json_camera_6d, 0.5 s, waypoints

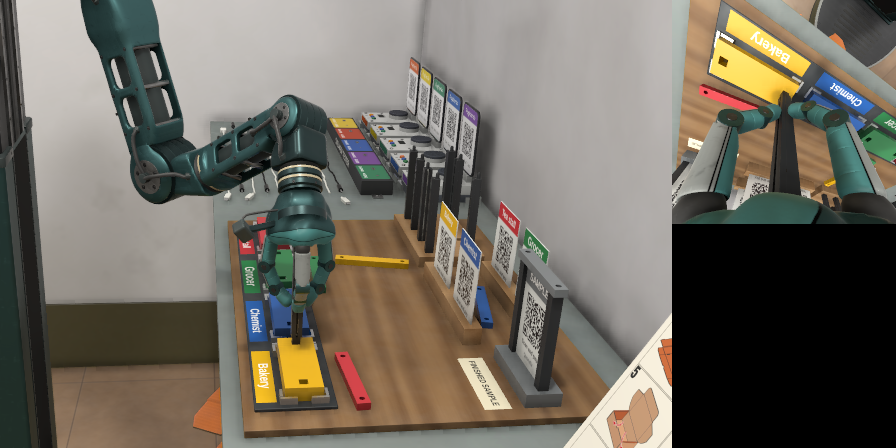R -53 104 1179, -5 93 36, -14 -36 92, 12, tips 0 -13 151, 13 7 151, -13 8 151. Base. Camera 633, 5 -93 -36
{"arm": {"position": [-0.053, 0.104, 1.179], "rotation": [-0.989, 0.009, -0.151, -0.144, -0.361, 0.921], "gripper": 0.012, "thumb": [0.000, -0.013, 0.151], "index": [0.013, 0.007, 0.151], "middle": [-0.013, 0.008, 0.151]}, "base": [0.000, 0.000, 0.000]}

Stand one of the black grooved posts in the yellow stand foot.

{"arm": {"position": [-0.055, 0.122, 1.187], "rotation": [-0.988, 0.000, -0.155, -0.145, -0.364, 0.920], "gripper": 0.000, "thumb": [-0.001, -0.002, 0.145], "index": [-0.008, -0.002, 0.139], "middle": [0.004, -0.005, 0.140]}, "base": [0.000, 0.000, 0.000]}
